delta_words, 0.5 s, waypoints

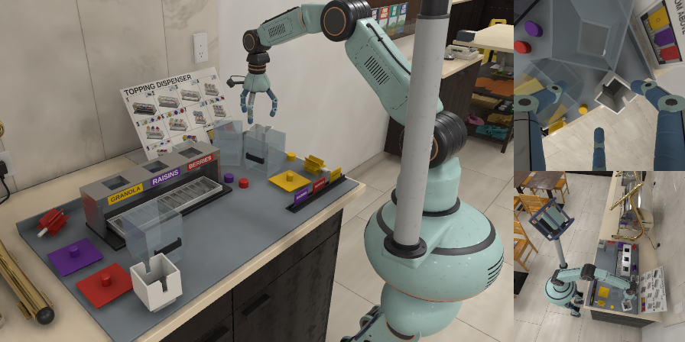R 2 525 1362, -2 100 1, 30 0 95, 102, tips 0 -59 147, 51 29 147, -51 29 147. Base. Camera 698, 1 49 87, 100 -1 0

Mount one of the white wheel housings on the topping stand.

R right 20 down 48 away 51 tipnear 1 cw 7 tipright 1 open 1t500500500i500501500m500500500 B500500500
